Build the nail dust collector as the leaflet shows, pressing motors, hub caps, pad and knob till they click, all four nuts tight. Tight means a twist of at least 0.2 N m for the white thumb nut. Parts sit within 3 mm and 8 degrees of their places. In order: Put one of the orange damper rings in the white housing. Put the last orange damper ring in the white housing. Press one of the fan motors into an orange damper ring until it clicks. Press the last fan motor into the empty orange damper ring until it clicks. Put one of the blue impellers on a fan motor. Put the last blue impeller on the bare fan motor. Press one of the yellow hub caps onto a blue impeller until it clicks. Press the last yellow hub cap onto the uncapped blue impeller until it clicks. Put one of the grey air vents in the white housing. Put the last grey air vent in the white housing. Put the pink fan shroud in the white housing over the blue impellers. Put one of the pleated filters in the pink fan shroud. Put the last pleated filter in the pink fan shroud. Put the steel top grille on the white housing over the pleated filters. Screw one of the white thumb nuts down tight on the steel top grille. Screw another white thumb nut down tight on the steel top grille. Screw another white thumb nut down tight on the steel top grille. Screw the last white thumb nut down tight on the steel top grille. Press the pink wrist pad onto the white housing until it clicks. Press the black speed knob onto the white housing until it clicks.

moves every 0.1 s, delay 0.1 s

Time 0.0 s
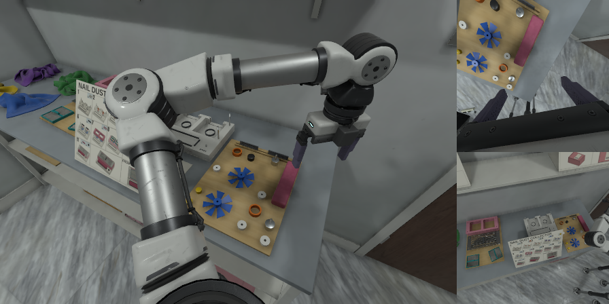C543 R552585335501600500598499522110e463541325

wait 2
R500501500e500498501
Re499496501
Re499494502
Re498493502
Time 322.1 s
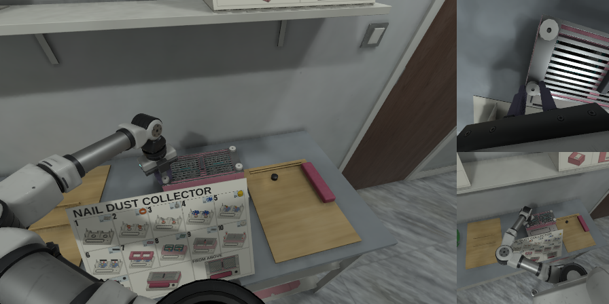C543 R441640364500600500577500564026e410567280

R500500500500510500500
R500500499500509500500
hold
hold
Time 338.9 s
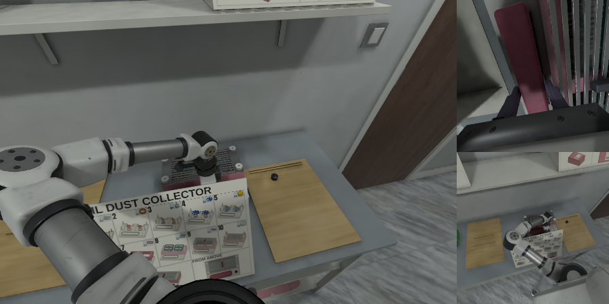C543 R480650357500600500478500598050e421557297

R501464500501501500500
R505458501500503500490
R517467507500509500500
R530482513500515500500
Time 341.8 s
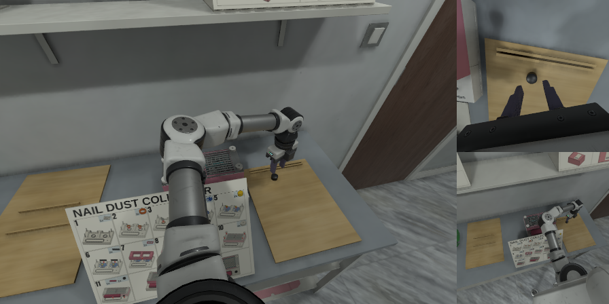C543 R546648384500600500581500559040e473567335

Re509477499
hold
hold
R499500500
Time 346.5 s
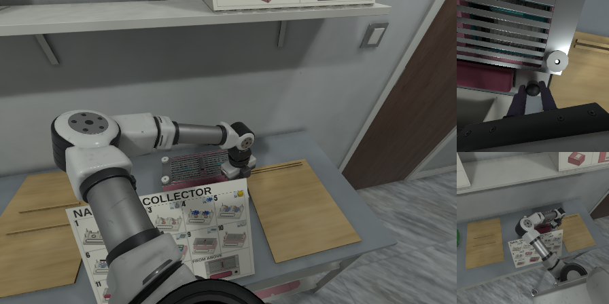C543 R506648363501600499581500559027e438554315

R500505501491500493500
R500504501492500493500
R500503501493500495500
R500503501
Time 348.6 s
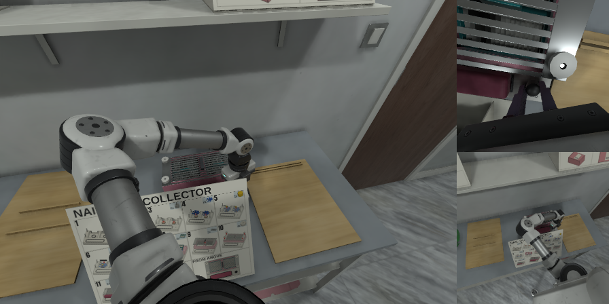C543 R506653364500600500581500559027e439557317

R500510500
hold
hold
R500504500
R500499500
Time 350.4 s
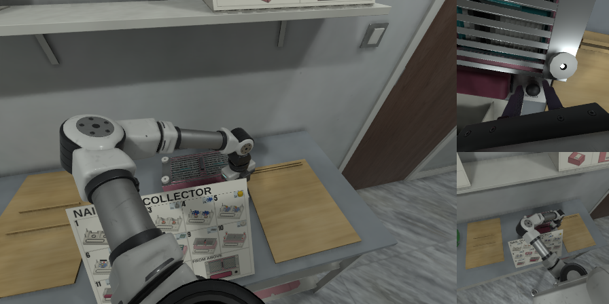C543 R506653364500600500581500559039e439557316

R500480500500500500532
R502467502
R506459504
R513456508
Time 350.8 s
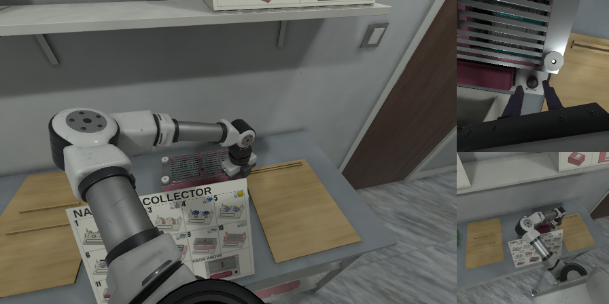C543 R507641364500600500581500559040e439550314

R519456513e510493505
R522458515e512498508
R520462514
R516470511
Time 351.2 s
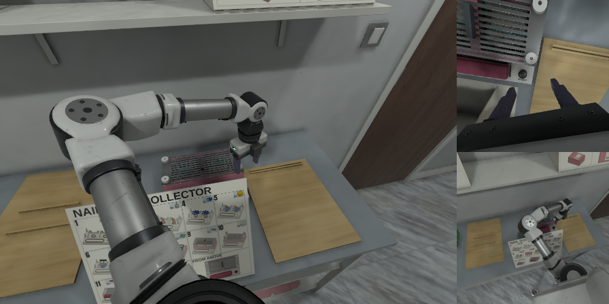C543 R515623370500600500581500559071e444546317

R511480507e508500506
R506490504e503504504
Re501503502
hold
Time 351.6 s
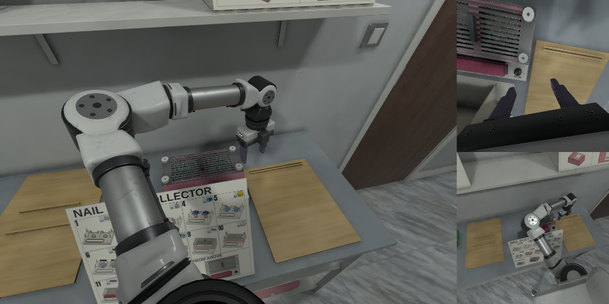C543 R518618372500600500581500559071e446547318

hold
hold
hold
hold
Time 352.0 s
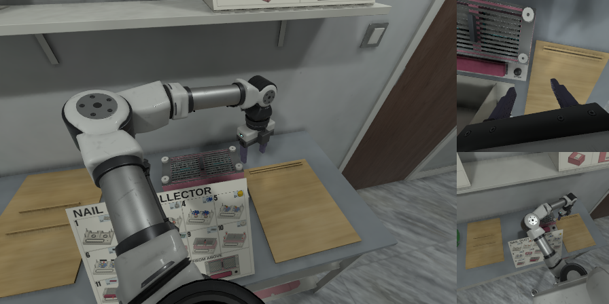C543 R518618372500600500581500559071e446547318

hold
hold
hold
hold
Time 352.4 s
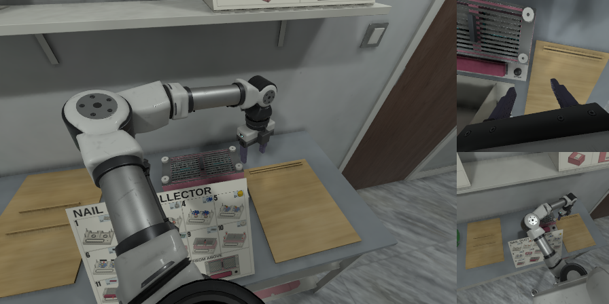C543 R518618372500600500581500559071e446547318

done
